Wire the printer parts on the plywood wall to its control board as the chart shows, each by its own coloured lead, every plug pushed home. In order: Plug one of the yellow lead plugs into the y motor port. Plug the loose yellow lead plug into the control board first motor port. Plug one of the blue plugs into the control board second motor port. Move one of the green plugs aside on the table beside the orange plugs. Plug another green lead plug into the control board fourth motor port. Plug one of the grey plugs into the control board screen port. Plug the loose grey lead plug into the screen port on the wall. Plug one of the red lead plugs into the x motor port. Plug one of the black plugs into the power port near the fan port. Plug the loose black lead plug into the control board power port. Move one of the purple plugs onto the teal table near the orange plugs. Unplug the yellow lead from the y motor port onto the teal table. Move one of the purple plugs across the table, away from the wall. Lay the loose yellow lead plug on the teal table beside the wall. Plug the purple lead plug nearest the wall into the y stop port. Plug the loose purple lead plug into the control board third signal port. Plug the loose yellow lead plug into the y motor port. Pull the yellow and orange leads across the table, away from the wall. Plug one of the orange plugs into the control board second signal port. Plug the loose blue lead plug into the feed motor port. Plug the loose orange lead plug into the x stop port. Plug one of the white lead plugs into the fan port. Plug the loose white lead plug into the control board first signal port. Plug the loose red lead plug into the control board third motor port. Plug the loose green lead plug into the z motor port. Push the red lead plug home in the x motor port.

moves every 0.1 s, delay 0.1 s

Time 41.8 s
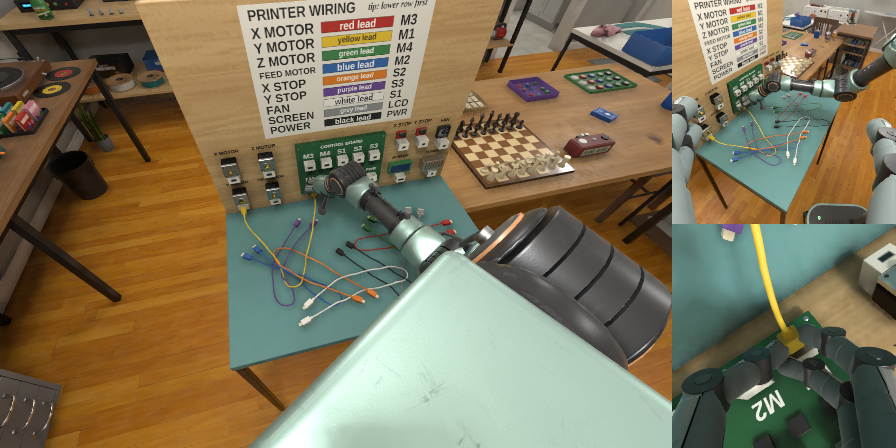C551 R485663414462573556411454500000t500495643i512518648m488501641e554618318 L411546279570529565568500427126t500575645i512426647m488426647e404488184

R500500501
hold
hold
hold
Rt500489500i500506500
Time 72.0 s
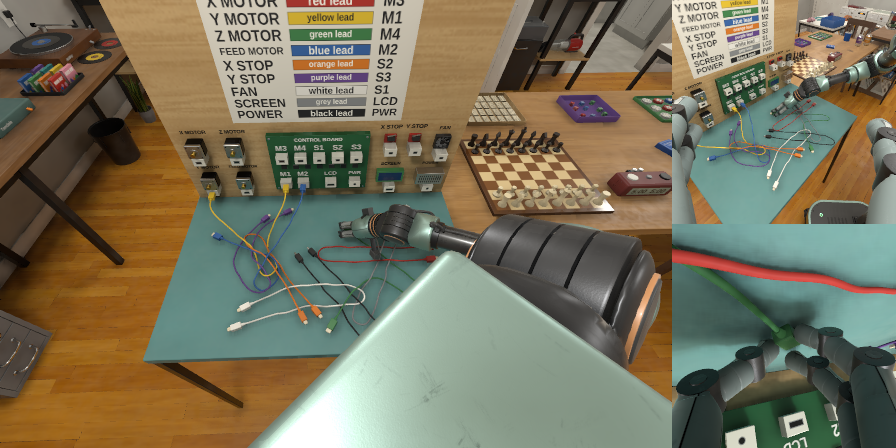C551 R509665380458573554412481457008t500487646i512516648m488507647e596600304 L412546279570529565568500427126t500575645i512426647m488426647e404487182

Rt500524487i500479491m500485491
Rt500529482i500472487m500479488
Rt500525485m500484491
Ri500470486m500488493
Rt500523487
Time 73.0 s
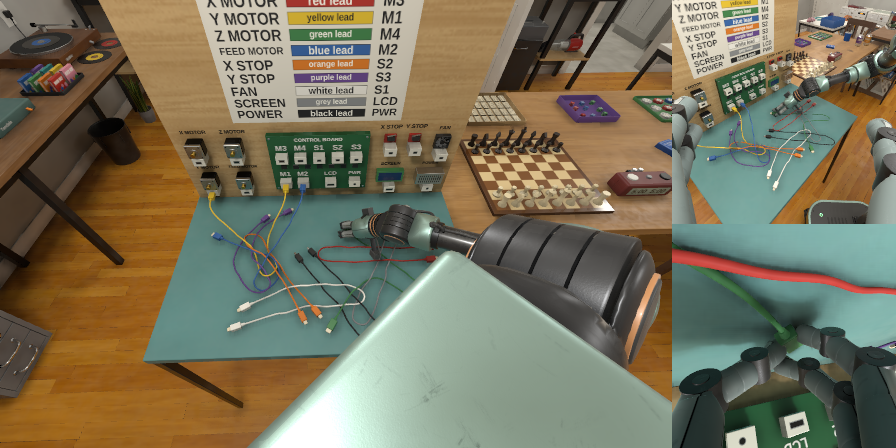C551 R510665380458573554412481457000t500493643i512517647m488499641e596600304 L412546279570529565568500427126t500575645i512426647m488426647e404488182

Rt500522487i500469485
Rm500497498
Rt500521487
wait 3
R501488499
R498475500499502500500
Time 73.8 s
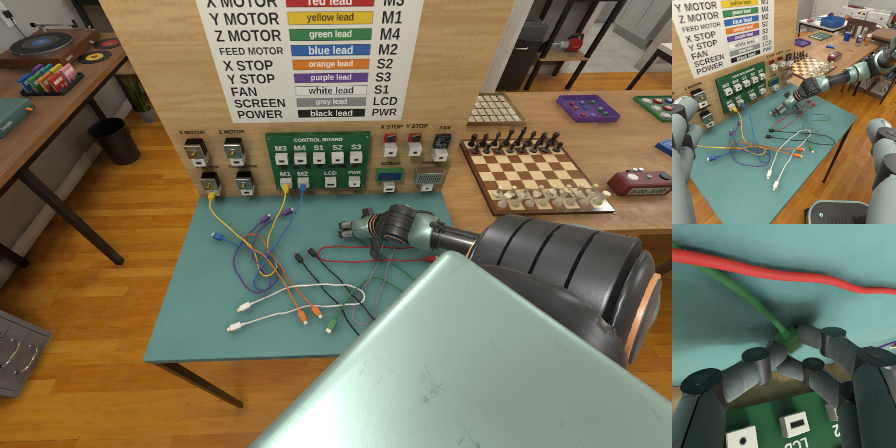C551 R510665380458573554412481457000t500494643i512517647m488501641e596600304 L412546279570529565568500427126t500575645i512426647m488426647e404488182

R486463503498509503500
R475458505496517506500
R466455507496521507500
R461457509496522507500
R459458509497522508500
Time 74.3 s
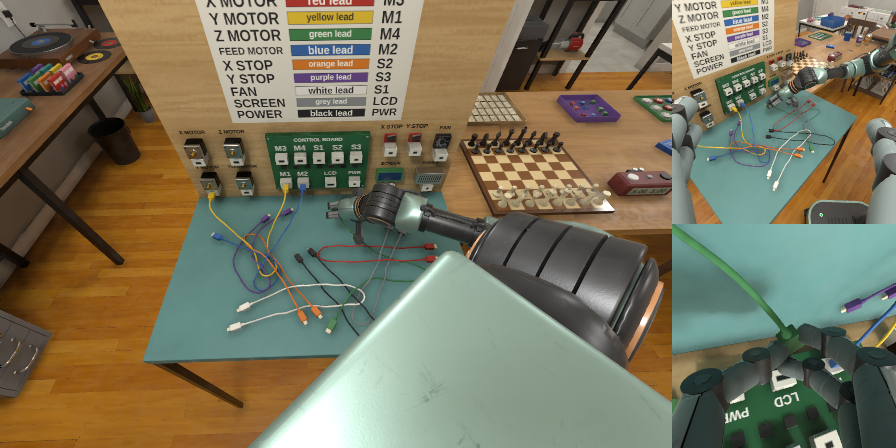C551 R501647382465573559406473477000t500495642i512518648m488501641e590602309 L412546279570529565568500427126t500575645i512426647m488426647e404487182

R460460509497522508500 L500500499
R464463513497523508500
R469468518498523508500
R482481522499516506500
R493492523500508503500
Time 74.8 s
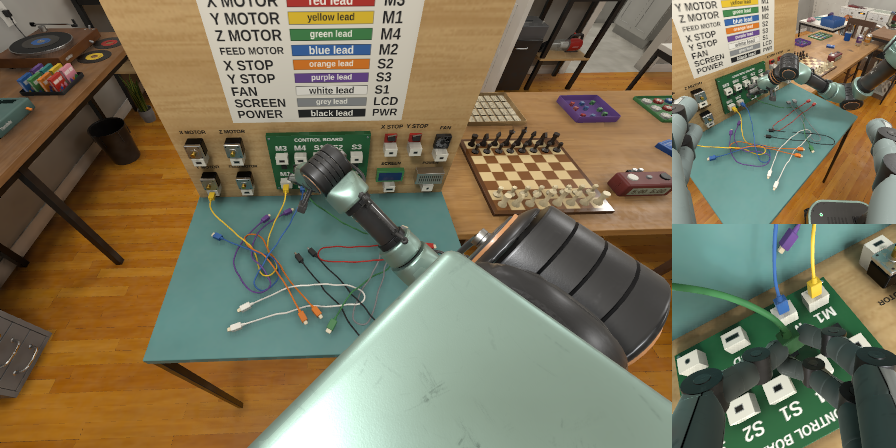C551 R482628389480572566410459517000t500495642i512518648m488501641e548623307 L412547279570529565568500427126t500575645i512426647m488426647e404487182

R501498516501503501500
hold
hold
hold
hold
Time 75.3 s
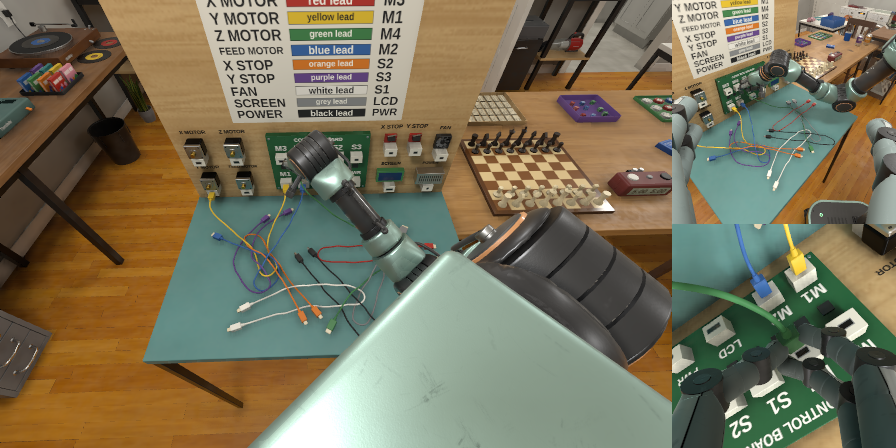C551 R480626396483572567413457524000t500495642i512518648m488501641e542622310 L412546279570529565568500427126t500575645i512426647m488426647e404487181

hold
hold
hold
hold
R500498503499499502500
R500498506498498504500
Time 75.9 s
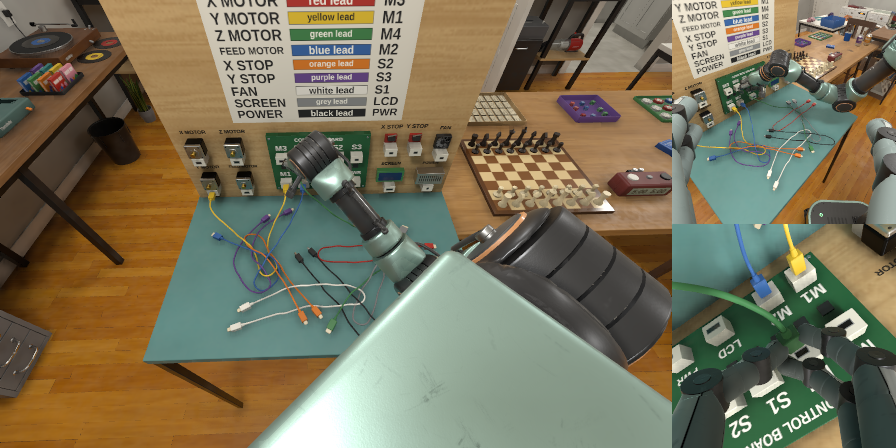C551 R480626396483572568413457524000t500495642i512518648m488501641e542622310 L412547279570529565568500427126t500575645i512426647m488426647e404487181

R501498508498498504500
R501499508499498503500
R501499507500499502500
R500499505
R500499504
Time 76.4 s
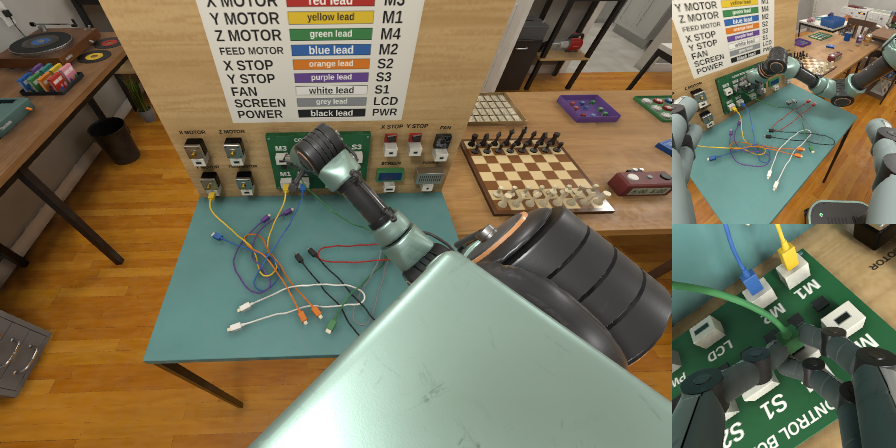C551 R479626400477572565415453522000t500495642i512518648m488501641e547619315 L412547279570529565568500427126t500575645i512426647m488426647e404487181

R500499505
R500500507
R501501508
R501501510
R500501511
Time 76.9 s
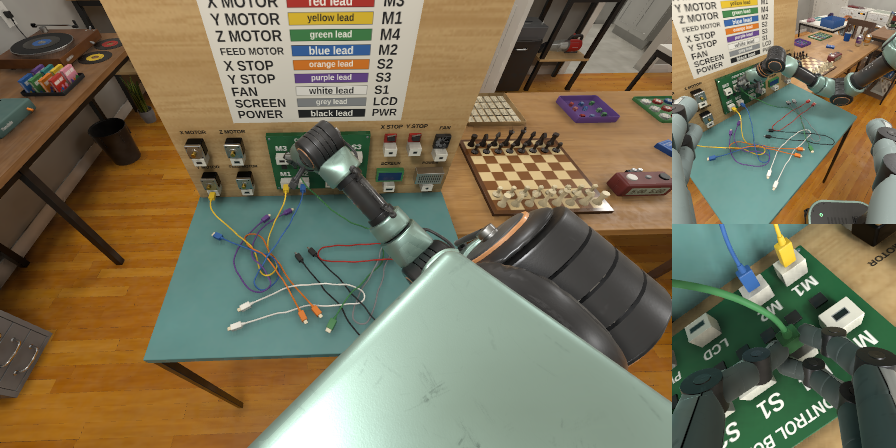C551 R479626402477572565415452522000t500495642i512518648m488501641e546619317 L412547279570529565568500427126t500575645i512426647m488426647e404488183

R500501512
R501501510
R501501510m500494498
Rm500491497
R501501507m500489496
